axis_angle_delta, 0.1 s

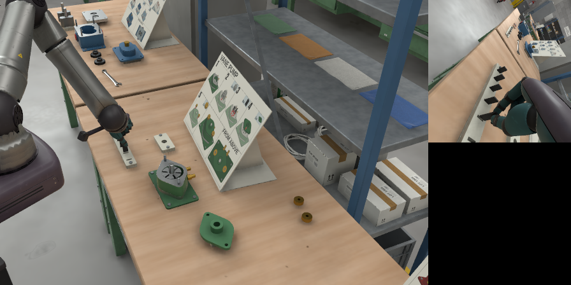R 482 145 59, 33 -4 -94, 41 91 10, 0, tips 15 40 125, 16 55 126, 6 44 70, -10 40 62, -21 40 56. Base. Camera -226 -866 927, 61 53 -59, 66 -75 1

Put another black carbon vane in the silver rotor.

position: -0.3 -2.3 2.7; rotation: -0.02 0.02 1.00 3.0; thumb: 0.1 0.6 -0.2; index: 0.1 -0.5 -0.1; middle: 0.0 0.0 -0.1; ring: 0.0 0.1 0.0; little: 0.0 0.1 -0.1
base: 0.0 0.0 0.0
